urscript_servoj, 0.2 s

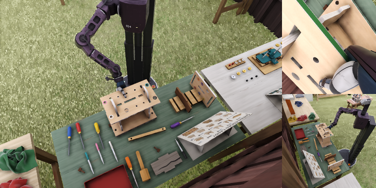R joints 81 24 -121 97 -1 -36 -88, 577 40 270, 75 66 6, 12 -6 -99, 6, tips 13 26 104, 18 45 106, 3 44 104, -10 43 102, -23 41 91. Torso joints 873. Base. Camera 1109 236 1300, -49 -8 -87, -19 98 1
servoj([1.4120, 0.4250, -2.1059, 1.6904, -0.0196, -0.6207, -1.5358])
rq_move(237)
set_thumb([0.013, 0.026, 0.104])
set_index([0.018, 0.045, 0.106])
set_middle([0.003, 0.044, 0.104])
set_ring([-0.010, 0.043, 0.102])
set_little([-0.023, 0.041, 0.091])
set_torso([0.873])
set_base([0.000, 0.000, 0.0000])

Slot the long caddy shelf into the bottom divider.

servoj([1.3134, 0.4107, -2.0797, 1.6067, -0.1109, -0.5951, -1.5128])
rq_move(255)
set_thumb([0.014, 0.062, 0.086])
set_index([0.016, 0.023, 0.093])
set_middle([0.004, 0.036, 0.100])
set_ring([-0.009, 0.037, 0.099])
set_little([-0.024, 0.040, 0.091])
set_base([0.000, 0.000, -0.0005])
